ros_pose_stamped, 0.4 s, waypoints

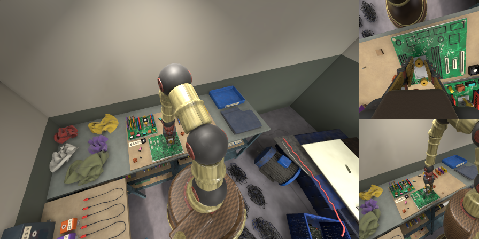R 454 -105 89, 0 0 -100, 53 85 -1, 33. Base. Camera 36 144 1044, 46 -37 -81, -63 -78 0
pose: {position: {x: 0.4538, y: -0.1047, z: 0.0887}, orientation: {x: -0.273, y: -0.962, z: 0.002, w: 0.001}}
gripper: {position: 0.0330}
base: {forward: 0.0000, left: 0.0000, turn_left: 0.000}

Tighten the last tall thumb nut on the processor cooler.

pose: {position: {x: 0.4533, y: -0.1045, z: 0.0882}, orientation: {x: -0.250, y: -0.968, z: 0.003, w: 0.002}}
gripper: {position: 0.0000}
